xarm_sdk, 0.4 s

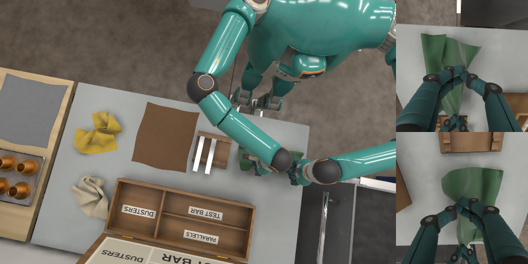R 508 -71 936, 2 0 -100, -100 0 -2, 0, tips 0 -7 145, 12 3 147, -12 3 147. L 517 66 934, 3 0 -100, 100 -1 3, 0, tips 0 5 145, 12 -5 147, -12 -5 146. Base. Camera 577 -295 1804, -16 -3 -99, -20 98 0
right.set_servo_cartesian([508.0, -70.6, 936.0, -179.0, 0.1, -89.9])
right.set_gripper_position(0)
right.move_thumb(0.0, -6.7, 145.3)
right.move_index(11.5, 2.6, 146.6)
right.move_middle(-11.5, 3.1, 146.6)
left.set_servo_cartesian([517.1, 66.0, 933.6, 178.2, 0.0, 89.7])
left.set_gripper_position(0)
left.move_thumb(0.0, 4.9, 145.2)
left.move_index(11.5, -4.5, 146.7)
left.move_middle(-11.5, -4.8, 146.4)
base.move(0.0, 0.0, 0.0)

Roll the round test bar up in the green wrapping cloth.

right.set_servo_cartesian([478.5, -71.9, 952.7, -177.1, -0.1, -90.4])
right.move_thumb(0.0, 19.9, 129.4)
right.move_index(11.5, -18.2, 134.9)
right.move_middle(-11.5, -17.7, 134.9)
left.set_servo_cartesian([488.0, 65.9, 950.5, 176.6, 0.0, 89.7])
left.move_thumb(0.0, -21.1, 128.8)
left.move_index(11.5, 15.5, 135.7)
left.move_middle(-11.5, 14.9, 135.8)
